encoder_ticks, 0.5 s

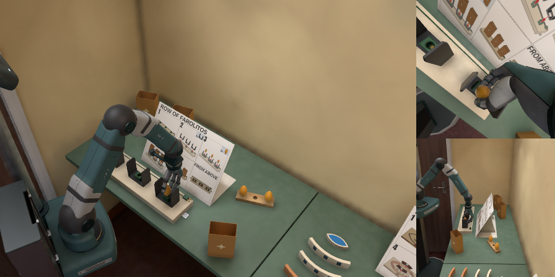R joints -21 34 115 31 -3, 428 153 92, -55 -24 -80, 73 31 -60, 32, tips 15 24 124, 24 72 125, 6 72 125. Torso joints 688. Base. Camera 42 -846 1451, 35 61 -70, 88 -48 2
1814,2431,3362,2399,2018,32,15,24,124,24,72,125,6,72,125,688,0,0,2048

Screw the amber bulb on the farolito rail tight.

1839,2419,3389,2383,2328,34,15,22,124,24,74,125,6,73,125,688,0,0,2048
